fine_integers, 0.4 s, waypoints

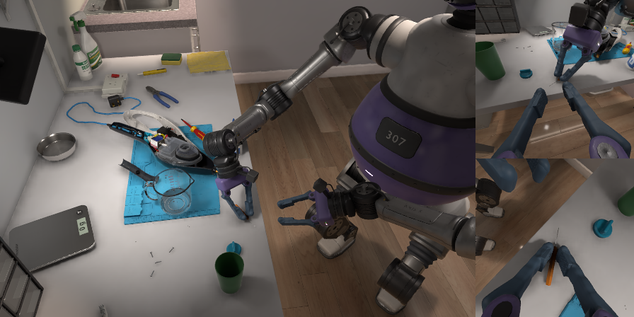R 549 -166 17, 4 55 -83, 100 -8 0, 8. L 492 -75 64, 64 -67 -38, -62 -74 26, 28. Camera 934 297 800, -45 -57 -69, -78 62 -1
54904,-16570,1706,-19670,-18175,-5979,807,49202,-7528,6375,21372,-5738,12678,2831

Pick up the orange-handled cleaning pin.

54900,-16584,1904,-19705,-18166,-5972,875,49216,-7550,6366,21373,-5738,12672,2831
